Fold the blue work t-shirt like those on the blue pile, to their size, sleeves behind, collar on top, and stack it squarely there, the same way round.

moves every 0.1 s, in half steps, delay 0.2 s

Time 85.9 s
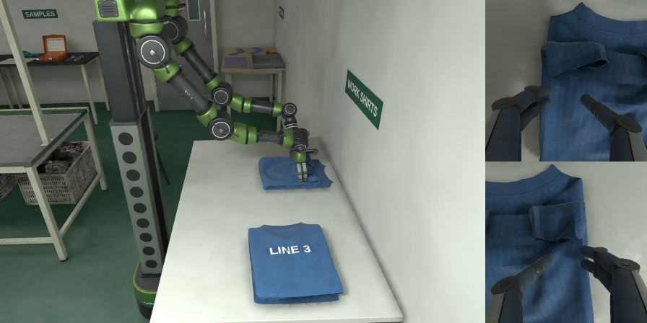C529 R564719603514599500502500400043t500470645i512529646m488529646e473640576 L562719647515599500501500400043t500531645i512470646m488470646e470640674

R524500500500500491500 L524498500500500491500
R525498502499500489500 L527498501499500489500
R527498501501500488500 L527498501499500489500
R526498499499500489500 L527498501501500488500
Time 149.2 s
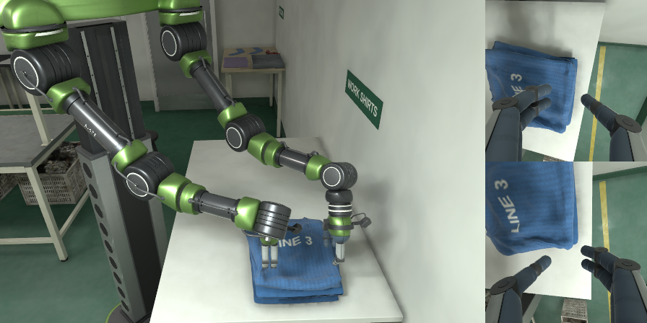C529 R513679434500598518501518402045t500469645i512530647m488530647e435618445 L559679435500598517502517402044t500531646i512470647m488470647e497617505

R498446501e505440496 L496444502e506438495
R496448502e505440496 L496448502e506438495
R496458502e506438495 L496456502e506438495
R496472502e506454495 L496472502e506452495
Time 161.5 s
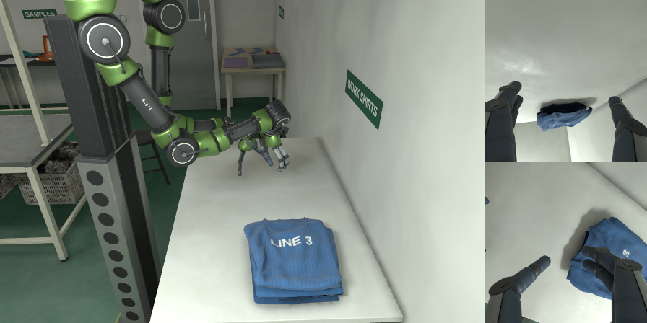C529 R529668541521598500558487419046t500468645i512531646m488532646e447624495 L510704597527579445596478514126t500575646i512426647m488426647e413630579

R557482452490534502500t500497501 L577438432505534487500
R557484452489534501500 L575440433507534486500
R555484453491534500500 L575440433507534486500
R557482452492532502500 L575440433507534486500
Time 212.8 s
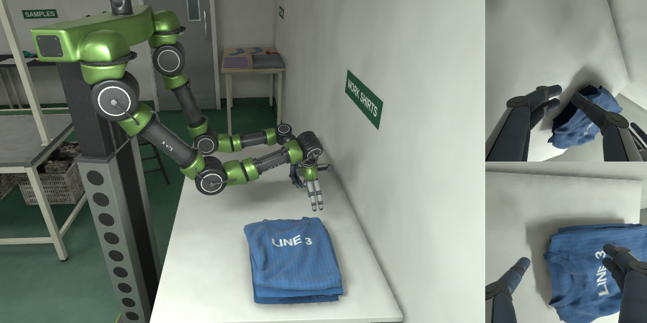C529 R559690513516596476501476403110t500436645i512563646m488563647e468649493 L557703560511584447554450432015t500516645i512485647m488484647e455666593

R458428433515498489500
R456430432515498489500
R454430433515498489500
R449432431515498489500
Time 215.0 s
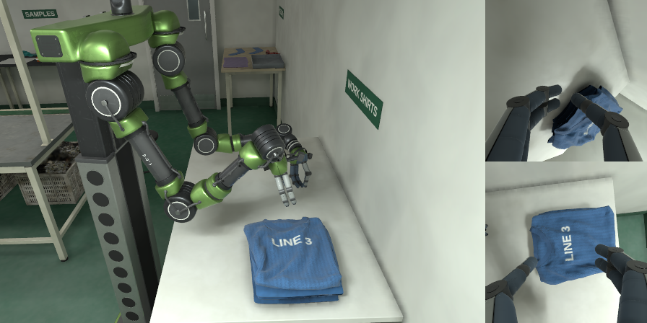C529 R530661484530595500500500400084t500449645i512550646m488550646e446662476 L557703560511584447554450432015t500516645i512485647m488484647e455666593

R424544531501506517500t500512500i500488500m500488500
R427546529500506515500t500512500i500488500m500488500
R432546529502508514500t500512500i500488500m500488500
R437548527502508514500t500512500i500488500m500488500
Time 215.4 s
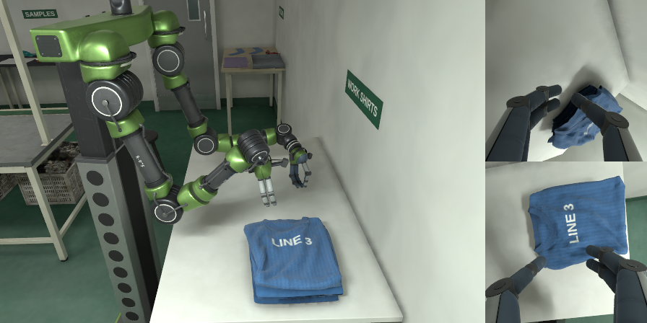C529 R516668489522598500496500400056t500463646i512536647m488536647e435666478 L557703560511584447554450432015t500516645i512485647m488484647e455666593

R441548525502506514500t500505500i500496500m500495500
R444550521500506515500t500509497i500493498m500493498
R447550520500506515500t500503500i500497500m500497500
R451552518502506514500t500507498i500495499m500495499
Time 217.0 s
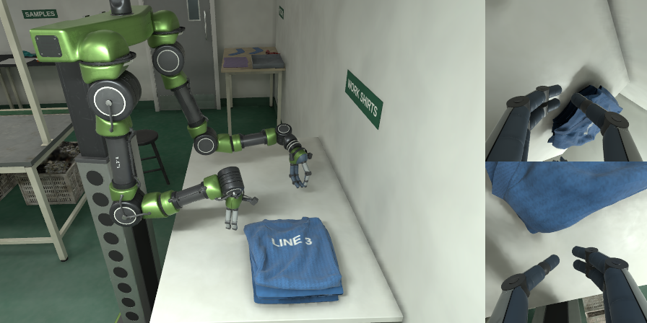C529 R485707501493600500483498401019t500481645i512517646m488517646e402669480 L557703560511584447554450432015t500516645i512485647m488484647e455666593

R503536501
R504528500
R506520499
R511510499
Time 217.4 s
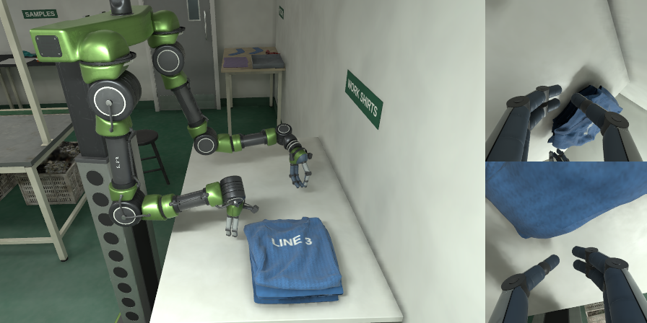C529 R486714501491600500483498402019t500481645i512517646m488517646e402669480 L557703560511584447554450432015t500516645i512485647m488484647e455666593

R513504500
R520500500
R524498500
R529496500
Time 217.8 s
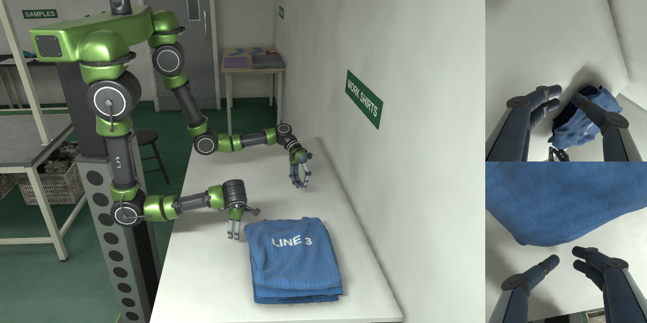C529 R487717501491600500483498402019t500481645i512517646m488517646e403669480 L557703560511584447554450432015t500516645i512485647m488484647e455666593

R527498501
R527498501
R527498501
R524498500
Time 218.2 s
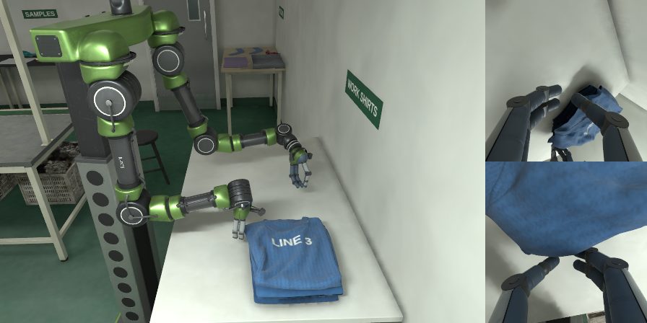C529 R492717502491600500483498402019t500481645i512517646m488517646e408670481 L557703560511584447554450432015t500516645i512485647m488484647e455666593

R522498499
hold
R506498499
hold
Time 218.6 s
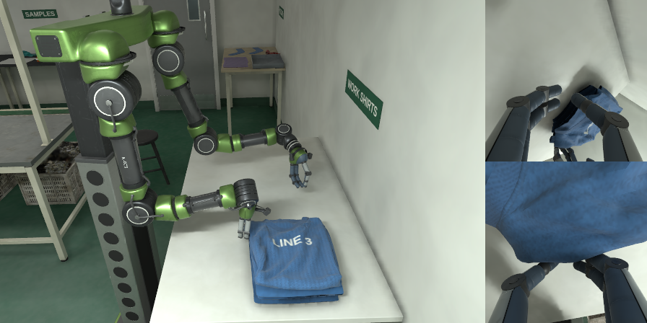C529 R497717502491600500483498402019t500481645i512517646m488517646e412670481 L557703560511584447554450432015t500516645i512485647m488484647e455666593

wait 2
R498500501
hold
R500498500
R504494500
R509492500
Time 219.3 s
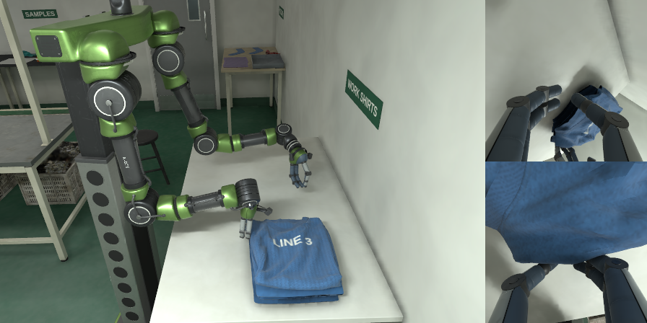C529 R498717502491600500483498402019t500481645i512517646m488517646e413670481 L557703560511584447554450432015t500516645i512485647m488484647e455666593

R513492500
R511494499
hold
Ri500501500
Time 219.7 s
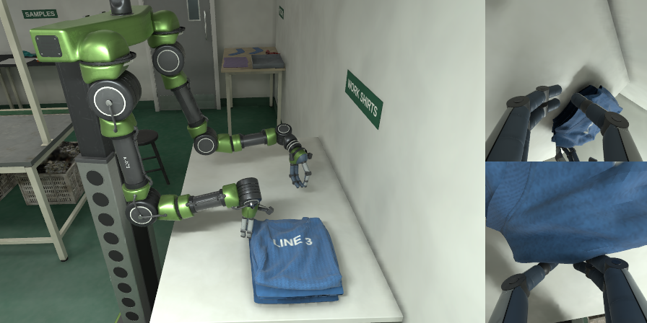C529 R499716502491600500483498402019t500481645i512517646m488517646e415670481 L557703560511584447554450432015t500516645i512485647m488484647e455666593

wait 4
R498500501
hold
R498500501
hold
hold
R496498500t500491500i500509500m500509500
R489498501t500483500i500520500m500517500
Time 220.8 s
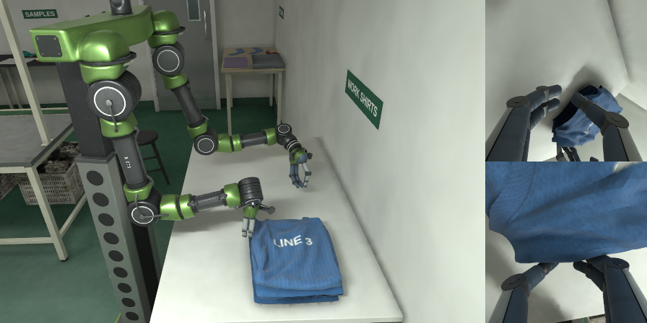C529 R500716502491600500483498402020t500481645i512518647m488517646e416670481 L557703560511584447554450432015t500516645i512485647m488484647e455666593

R480498500t500476500i500531499m500524500
R473496499t500473500i500530499m500527500
R464494499t500479500i500520500m500522500
R458494500i500509500
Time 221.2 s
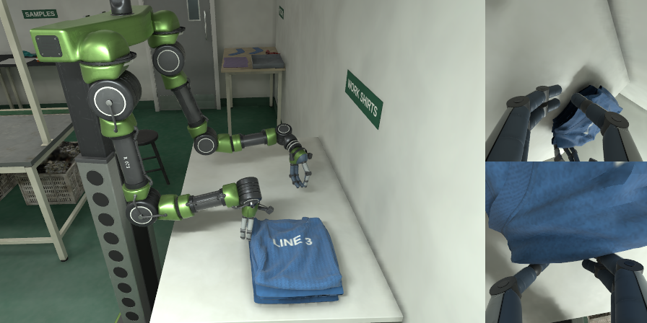C529 R498716502491600500483498402058t500463646i512540647m488535647e415670481 L557703560511584447554450432015t500516645i512485647m488484647e455666593

R453488499i500502500
R453484498
R465474496499498494500
R479462492499496489500
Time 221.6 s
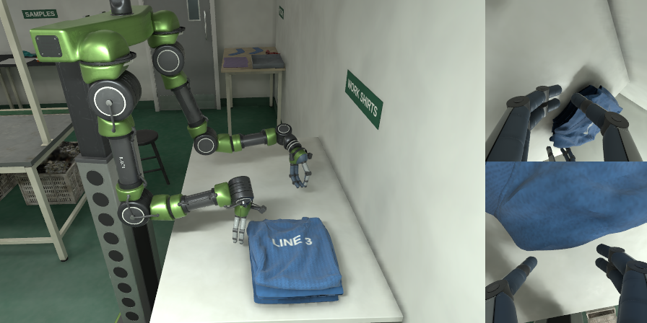C529 R491714502492600500483498402090t500446646i512553647m488553647e408670481 L557703560511584447554450432015t500516645i512485647m488484647e455666593

R490448487500494485500
R496434482501494482500
R496426478500494480500
R497422475500492480500
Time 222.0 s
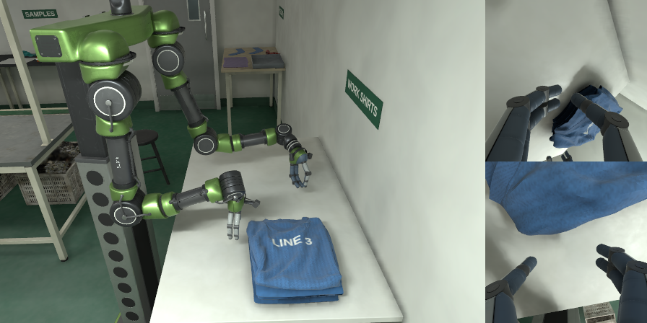C529 R488707500498600500485499401090t500446646i512553647m488553647e402669480 L557703560511584447554450432015t500516645i512485647m488484647e455666593

R503422472499492478500
R509424472498490477500
R517424470498490477500
R525424469498490477500
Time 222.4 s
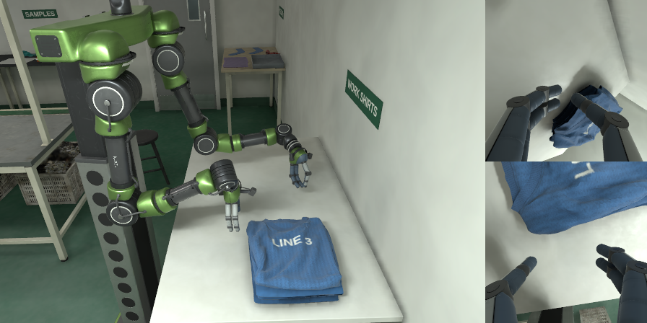C529 R489694496511599500489501401090t500446646i512553647m488553647e400669481 L557703560511584447554450432015t500516645i512485647m488484647e455666593

R529428467499490478500
R530434469499492478500
R525446473499494483500
R519456478499496487500
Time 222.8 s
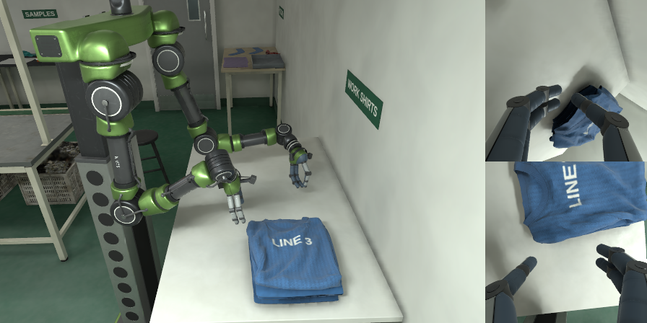C529 R493682491524597500495501400090t500446646i512553647m488553647e403669481 L557703560511584447554450432015t500516645i512485647m488484647e455666593

R509474487
R504486494498498496500
hold
hold
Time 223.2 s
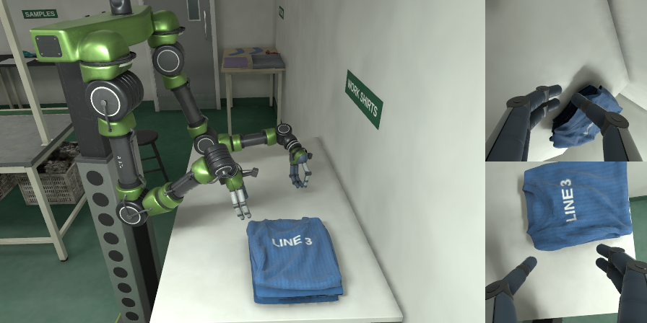C529 R497675487531595500498501400090t500446646i512553647m488553647e408670481 L557703560511584447554450432015t500516645i512485647m488484647e455666593

hold
L505494487505502496500t500508500i500491500m500492500
L512488473507506492500t500517500i500483500m500484500
L520480453512510488500t500521500i500478500m500479500
L525476440517514485500t500516500
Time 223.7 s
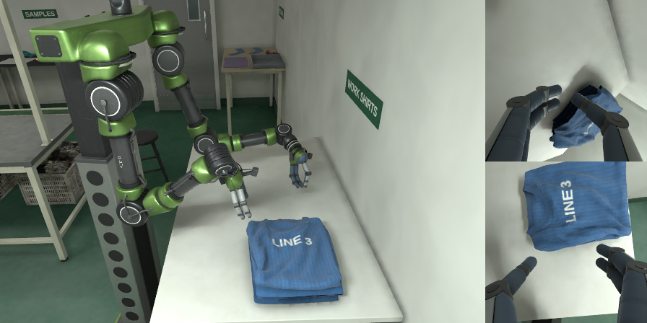C529 R497675487531595500498501400090t500446646i512553647m488553647e408670481 L557703560512585448554450432017t500518646i512484647m488483647e455666592

L529476429521516484500
L530478427520518482500
L528482426520518482500
L526484427520516482500
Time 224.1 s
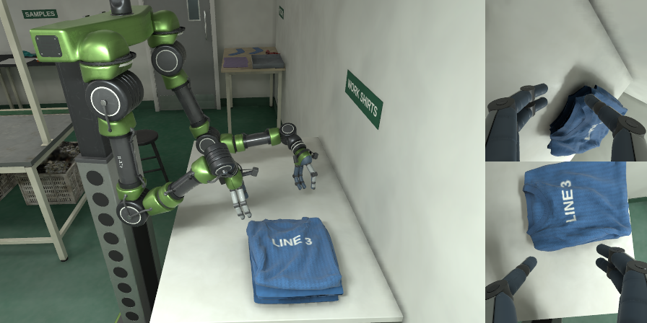C529 R497675487531595500498501400090t500446646i512553647m488553647e408670481 L561700551515588455545453424057t500538646i512463647m488464647e459664590

L524488427522516481500
L524490427520516482500
L525492429520518482500
L522496428520518482500
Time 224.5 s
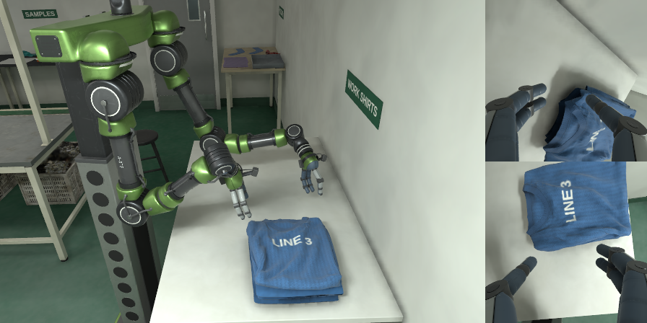C529 R497675487531595500498501400090t500446646i512553647m488553647e408670481 L567698538520591465532460414059t500539646i512462647m488462647e464662585

L520496429520518482500
L518498428521516484500
L517502426524516485500
L517508422525518486500
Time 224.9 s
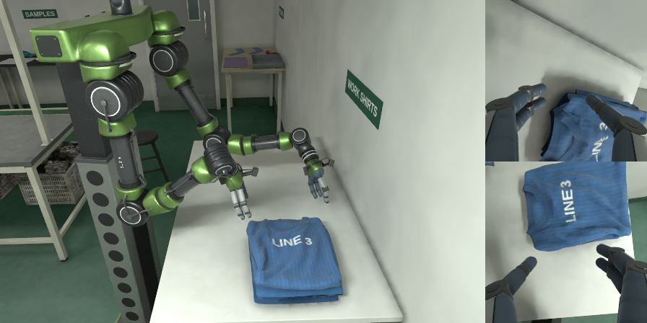C529 R497675487531595500498501400090t500446646i512553647m488553647e408670481 L571697526526593474519468407059t500539646i512462647m488462647e469659579

L517518417526518490500
L519524416524518491500
L516532420524518491500
L512536426524518491500
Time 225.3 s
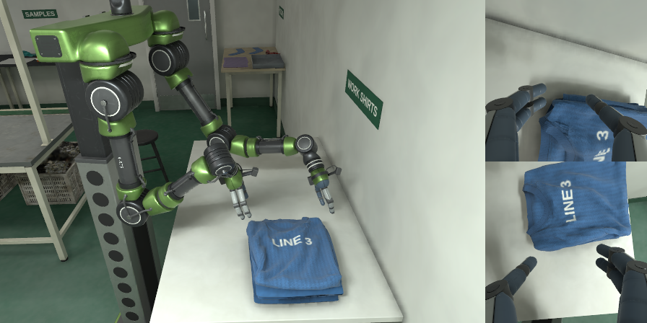C529 R497675487531595500498501400090t500446646i512553647m488553647e408670481 L575699513532594484507481402060t500539646i512462647m488462647e475654571

L507540439526518490500
L505540454524516491500
L502544471519514493500
L499544483512510497500
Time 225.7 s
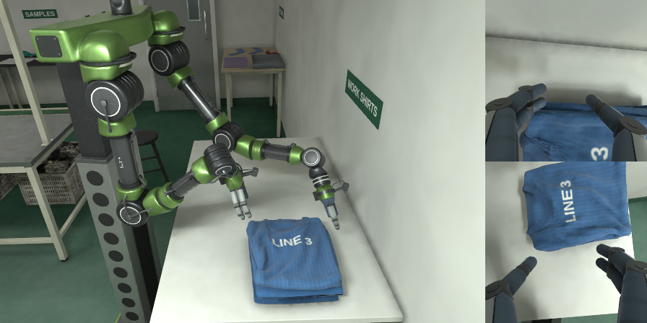C529 R497675487531595500498501400090t500446646i512553647m488553647e408670481 L578705500535594495496496400060t500539646i512462647m488462647e482647561

L497544493508506498500
L497542497504504500500
L496536500
L494528501502502499500
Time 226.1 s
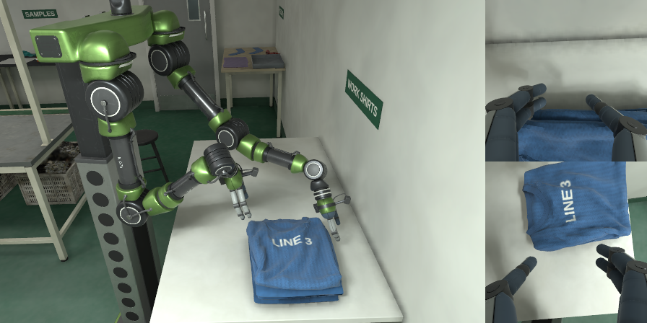C529 R497675487531595500498501400090t500446646i512553647m488553647e408670481 L578713496538593501489506401060t500539646i512462647m488462647e486641556

L489516501
L483506501
L477498502
L470496503
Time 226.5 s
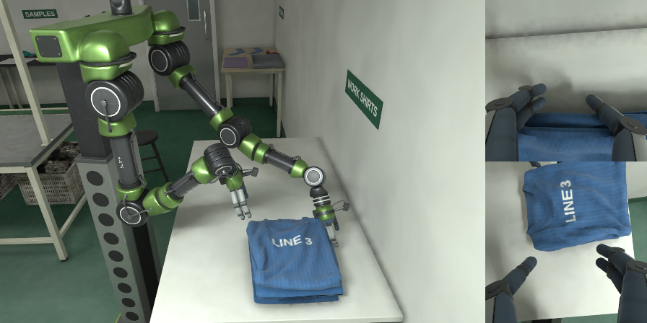C529 R497675487531595500498501400090t500446646i512553647m488553647e408670481 L578719496537593503488508401060t500539646i512462647m488462647e488639554

L470492501
L468490502
L470486501
L472484502
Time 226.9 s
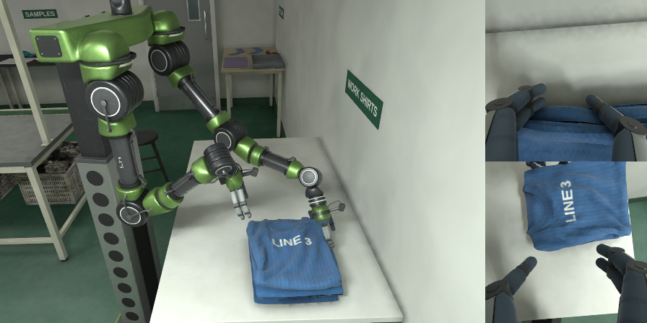C529 R497675487531595500498501400090t500446646i512553647m488553647e408670481 L574718496538593502488508401060t500539646i512462647m488462647e483644556

L476484500
L478486501
hold
Lt500501500
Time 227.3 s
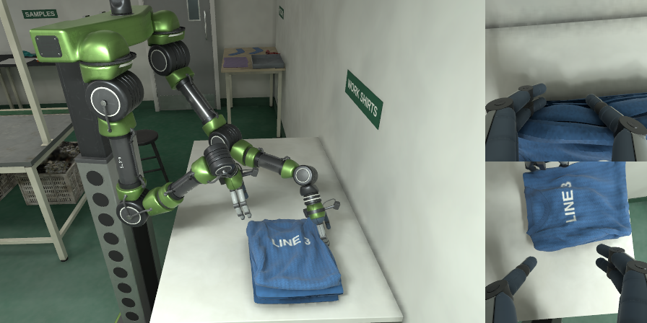C529 R497675487531595500498501400090t500446646i512553647m488553647e408670481 L569716496538593502488508401060t500539646i512462647m488462647e478648558

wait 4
L497498503
hold
hold
L499498503t500500499
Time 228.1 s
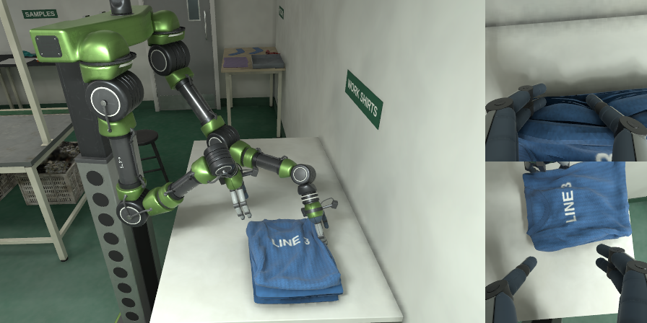C529 R497675487531595500498501400090t500446646i512553647m488553647e408670481 L568715496538593503488508401060t500539646i512462647m488462647e476650558

hold
hold
hold
hold
Lt500500501
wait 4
L501498502t500503500i500497500m500497500
L507498501t500512500i500489500m500489500
L514498502t500524499i500481500m500481500
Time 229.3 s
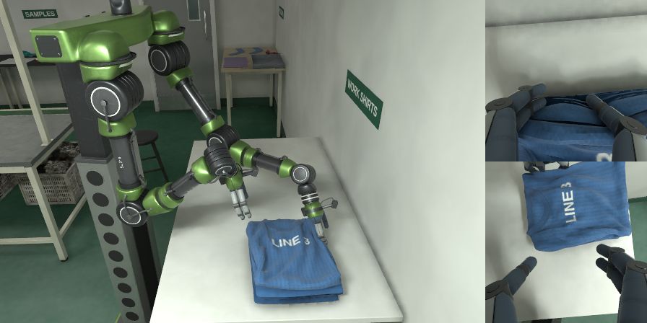C529 R497675487531595500498501400090t500446646i512553647m488553647e408670481 L568715496538593503488508401060t500539646i512462647m488462647e476650558

L521496502t500534497i500475500m500475500
L525494502t500539493i500473500m500473500
L529492502t500530492i500481499
L532488503t500512496
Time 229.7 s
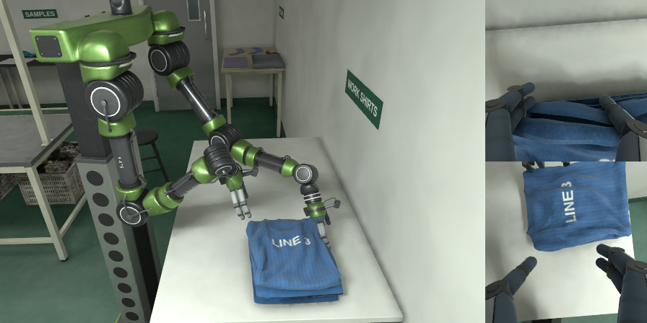C529 R497675487531595500498501400090t500446646i512553647m488553647e408670481 L570715496538593503488508401109t500567645i512441647m488441647e478648558

L534480502t500495503
L525472502498500501500t500489506m500499500
L514462502498498501500t500490505
L501450502496496502500
